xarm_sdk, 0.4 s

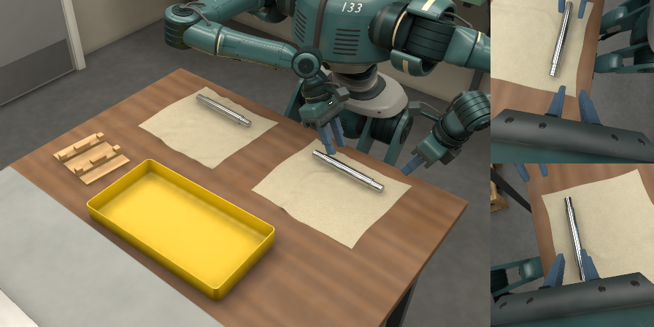R 261 141 906, 2 47 -88, 100 -4 0, 30. L 233 315 922, -2 -43 -90, -100 4 1, 26. Base. Camera 1154 595 1697, -59 -48 -65, -63 77 0
right.set_servo_cartesian([261.4, 140.9, 906.2, 179.8, -28.3, 87.6])
right.set_gripper_position(230)
left.set_servo_cartesian([232.8, 315.0, 922.1, 179.7, -25.5, -92.1])
left.set_gripper_position(203)
base.move(0.0, 0.0, 0.0)

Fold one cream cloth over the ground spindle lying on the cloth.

right.set_servo_cartesian([228.7, 75.9, 888.2, 180.2, -25.2, 87.4])
right.set_gripper_position(169)
left.set_servo_cartesian([229.3, 295.2, 893.2, 179.7, -25.5, -92.1])
left.set_gripper_position(172)
base.move(-0.2, 0.1, 0.0)
